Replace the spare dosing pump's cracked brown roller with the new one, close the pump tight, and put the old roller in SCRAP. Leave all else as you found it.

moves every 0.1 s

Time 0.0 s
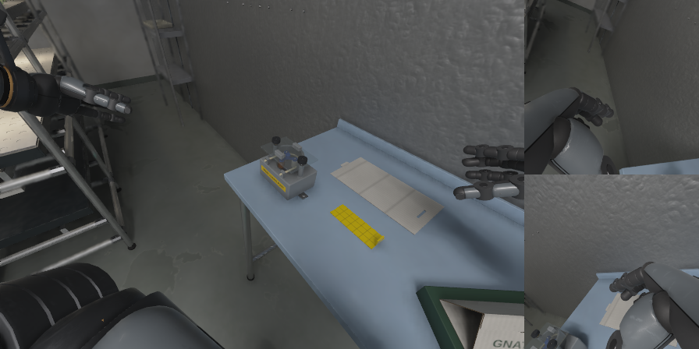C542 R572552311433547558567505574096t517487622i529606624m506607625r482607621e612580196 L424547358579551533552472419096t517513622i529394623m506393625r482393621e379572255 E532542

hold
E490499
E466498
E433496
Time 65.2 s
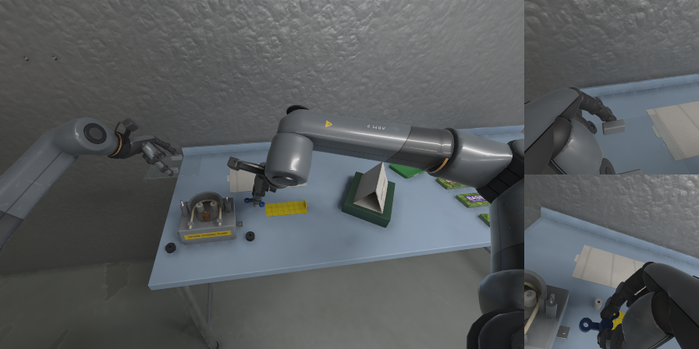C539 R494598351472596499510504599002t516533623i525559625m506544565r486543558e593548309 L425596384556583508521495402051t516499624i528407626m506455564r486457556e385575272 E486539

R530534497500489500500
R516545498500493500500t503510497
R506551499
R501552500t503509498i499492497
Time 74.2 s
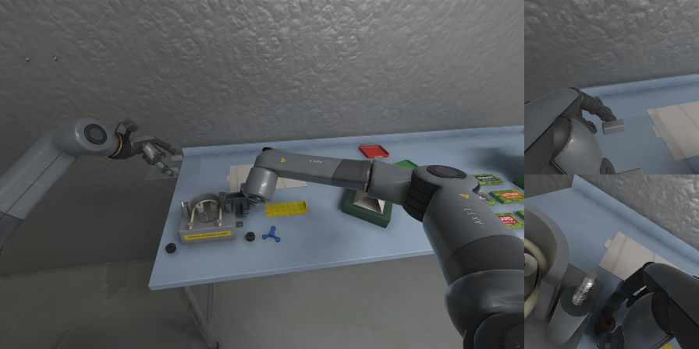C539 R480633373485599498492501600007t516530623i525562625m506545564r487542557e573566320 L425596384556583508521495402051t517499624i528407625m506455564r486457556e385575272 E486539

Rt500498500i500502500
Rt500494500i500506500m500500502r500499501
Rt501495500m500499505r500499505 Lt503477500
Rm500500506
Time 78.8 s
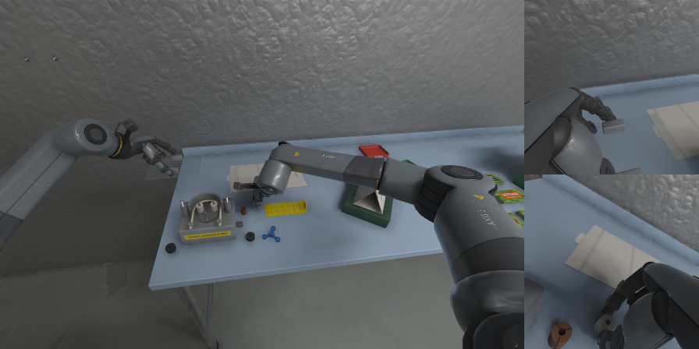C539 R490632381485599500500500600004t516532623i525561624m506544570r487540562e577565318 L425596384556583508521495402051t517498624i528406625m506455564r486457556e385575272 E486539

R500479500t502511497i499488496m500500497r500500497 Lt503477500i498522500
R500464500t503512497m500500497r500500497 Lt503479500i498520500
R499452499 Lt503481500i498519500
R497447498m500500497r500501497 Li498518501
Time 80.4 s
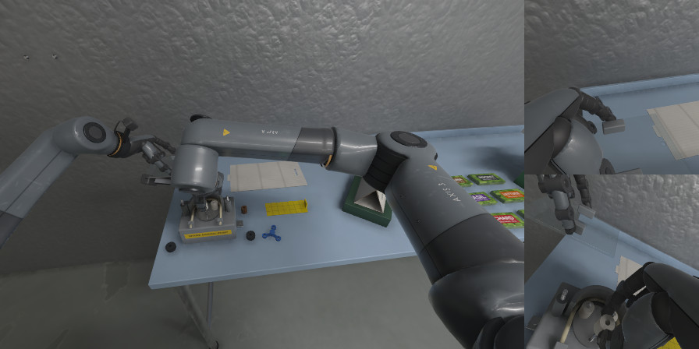C539 R457603350485599501507500600005t516532623i525561624m506545563r486542556e552553327 L425595384556583507521495402051t517498624i528406625m506455564r486457556e386575272 E486539

hold
R501500500
hold
hold
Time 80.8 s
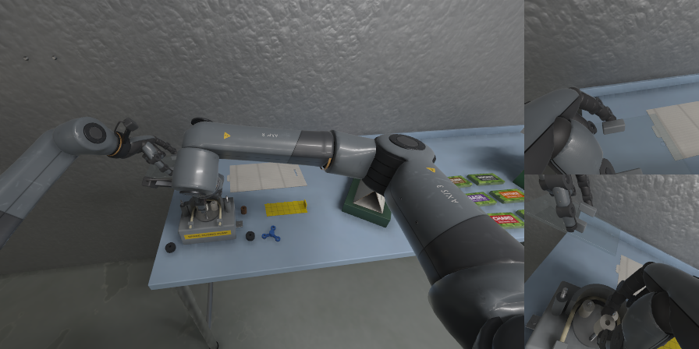C539 R456604351485599501507500600005t516532623i525561624m506545563r486542556e552555327 L425596384556583508521495402051t517498624i528406625m506455564r486457556e385575272 E486539

R501502500499500500500
R501505500
R501506500499500499500
R500505499
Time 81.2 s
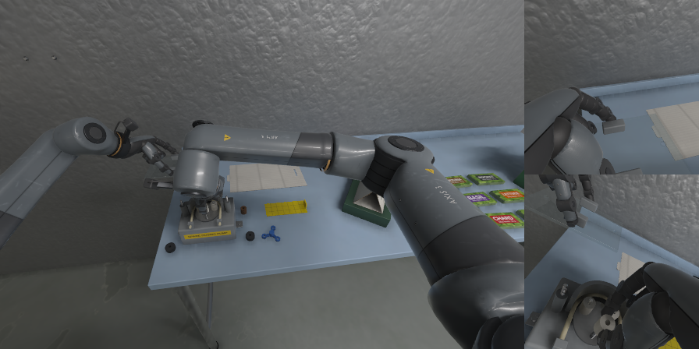C539 R457606351485599500507502600005t516532623i525561624m506545563r486542556e552555326 L425596384556583508521495402051t517498624i528406625m506455564r486457556e385575272 E486539

R500505499
R500505499
R500506499
R500506500
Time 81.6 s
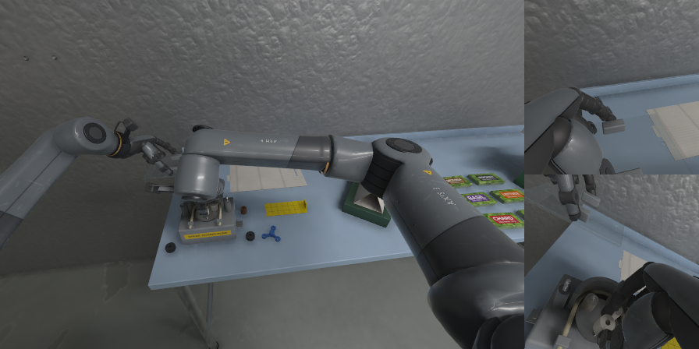C539 R457609350486599499507502600004t516532623i525561624m506545563r486542556e552556326 L425596384556583508521495402051t517498624i528406625m506455564r486457556e385575272 E486539

R500506500
R500505499
R501505499 Lt503482501
R501505500
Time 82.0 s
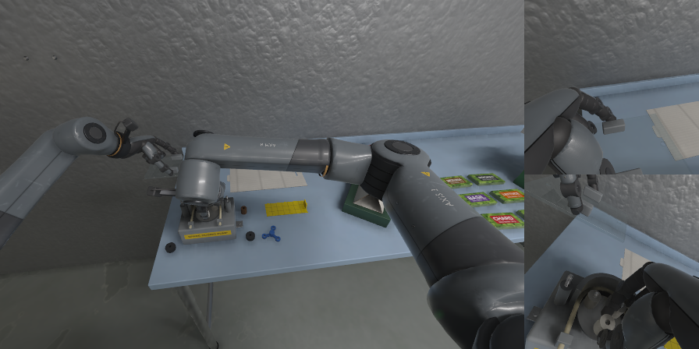C539 R457611350485599499507502600004t516532623i525561624m506545563r486542556e552557326 L425596384556583508521495402051t517498624i528406625m506455564r486457556e385575272 E486539

R501506500
R500506499 Lt504478500i498522500
R500505499 Lt503474499i497526499
R501504500 Lt503473499i497527499
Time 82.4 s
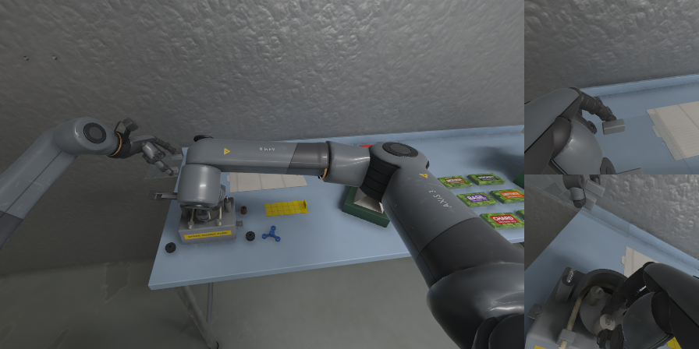C539 R457613350485599499507502600004t516532623i525561624m506545563r486542556e552558326 L425596384556583508521495402051t517498624i528407625m506455564r486457556e385575272 E486539

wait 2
Ri499489497 Lt504474499i497525500
Rt501506499i499495499
Rt500499500i500500499
Ri500501500
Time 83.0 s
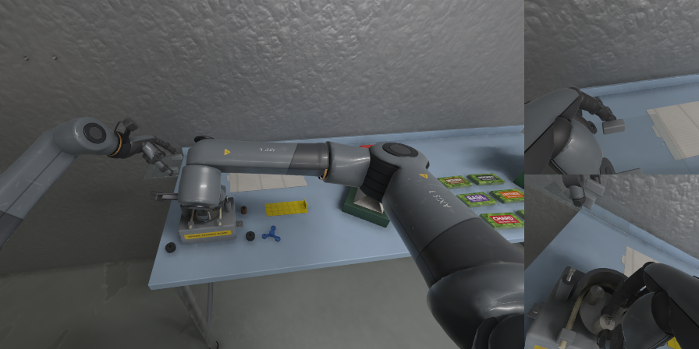C539 R457614351485599499507502600006t517532624i525562625m506545563r486542556e552559326 L425596384556583508521495402051t516498624i528406625m506455564r486457556e385575272 E486539

Rt500498500i500501500 Lt504474499i497527499
Rt500498500i500502500
Rt500497500i500503500
Rt500497500i500504500
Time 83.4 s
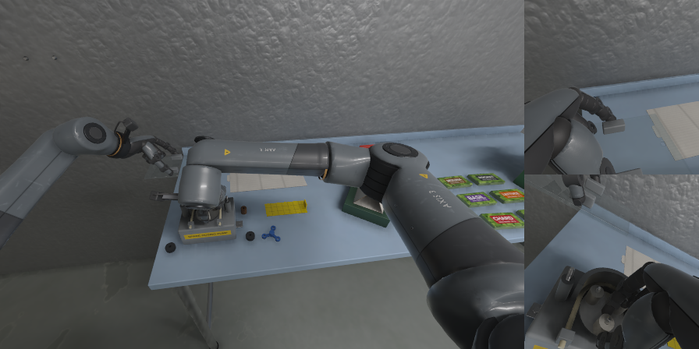C539 R457614350486599499507502600009t516529624i525564625m506545563r486542556e552559326 L425596384556583508521495402051t516498624i528406625m506455564r486457556e385575272 E486539

Rt500496500i500502500m500499504r500499504
Ri500501500m500498507r500498506 Li497525500
Ri500501500m500499508r500498508
R499493499m500500507
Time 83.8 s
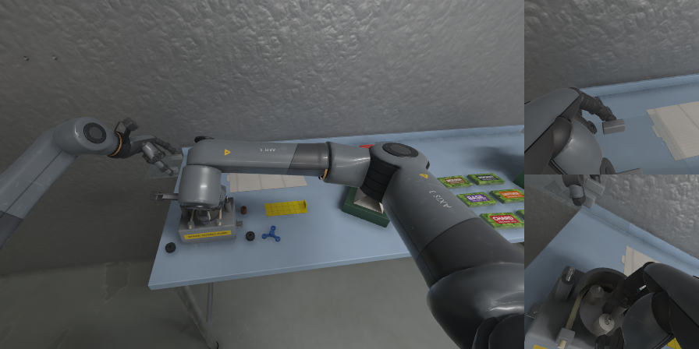C539 R457614350485599499507502600013t516525624i525567625m506543569r487540562e552559326 L425596384556583508521495402051t516498624i528406625m506455564r486457556e385575272 E486539

R499483499m500501505r500500504 Li497526499
R500471500m500500503
R501462500t500501500m500500502r500500502
R513465500500499501500t501502500i500499500
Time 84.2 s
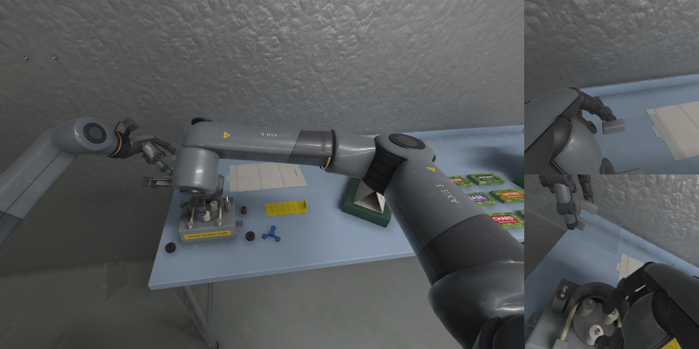C539 R457602350485599500507502600014t516525624i525568625m506544574r487540566e552553327 L425596384556583508521495402051t516498624i528406625m506455564r486457556e385575272 E486539

R533478501499498503500t501507499i500494499m500500499r500500499 Li498524500
R548490502499497504500t501502500i500499500m500500501r500500501 Lt505475499
R555496502499497504500t501506499i500495499m500500499r500500499
R556499502499496504500t499497501i500502501m500500501r500500501
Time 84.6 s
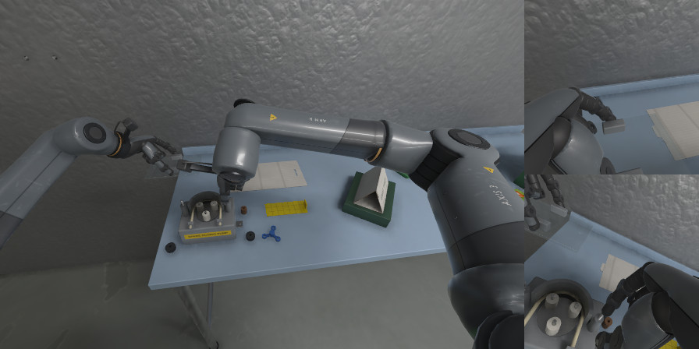C539 R475596351480598498503502600008t517530623i525565624m506544575r487540566e573550321 L425596384556583507521495402051t517498624i528406625m506455564r486457556e385575272 E486539

R554500502499496503500
R554502501500496503500 Lt503476499
R555505501500497504500
R549517501499497503500 Lt502476499i497523500
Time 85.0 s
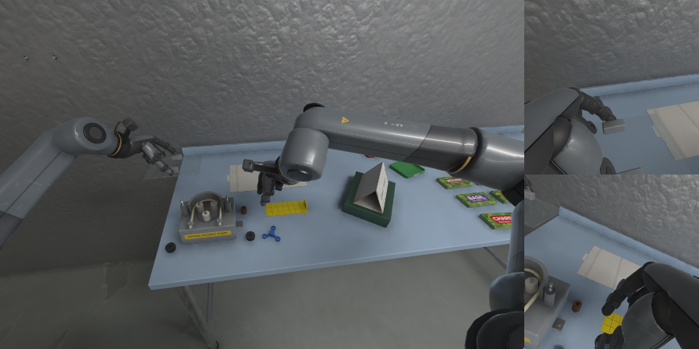C539 R499597351475597497497503600011t516527624i525566625m506544575r487540567e598546303 L425596384556583507521495402051t518498624i528406625m506455564r486457556e385575272 E486539

R538532502499497502500 Lt503477499i498522500
R523545501
R509552501 Lt503479500i498520500
R502546500 Lt503480500i498519500
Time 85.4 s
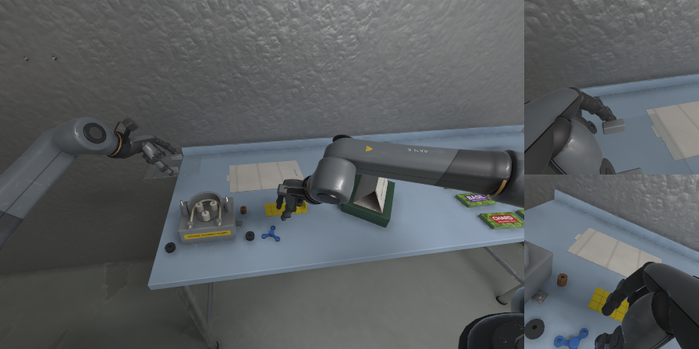C539 R509612352473596495494504600012t516527624i525566625m506544575r487540567e604548296 L425595384556583508521495402051t517498624i528406625m506455564r486457556e385575272 E486539

R500534499 Lt503482501i498517501
R500519499 Lt503483501i498515501
R500507500 Lt502485501i498514501
Lt502482500i498519501
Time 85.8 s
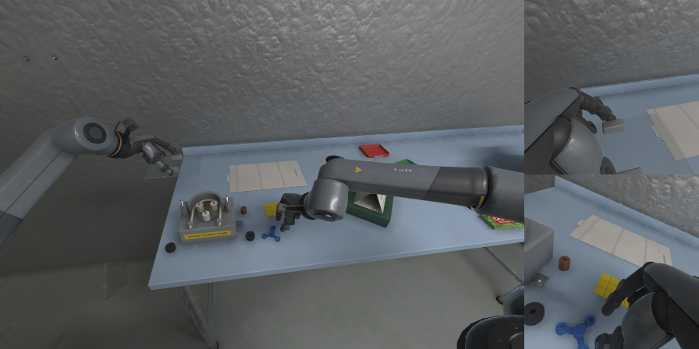C539 R509625352473596495494504600012t516527624i525566625m506544575r487540567e604553297 L425596384556583508521495402051t518498624i528406625m506455564r486457556e385575272 E486539

Lt502476499i497525500
Lt503473499i498527500
R497502499 Li497527499
R492507497
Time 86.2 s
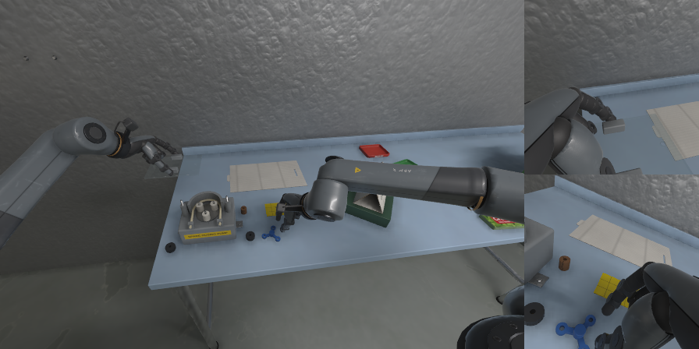C539 R509625352473596495494504600012t516527624i525566625m506544575r487540567e603553298 L425596384556583508521495402051t517498624i528406625m506455564r486457556e385575272 E486539

R489512496
R488515496
R490515497 Lt504474499i498524500
R493513498
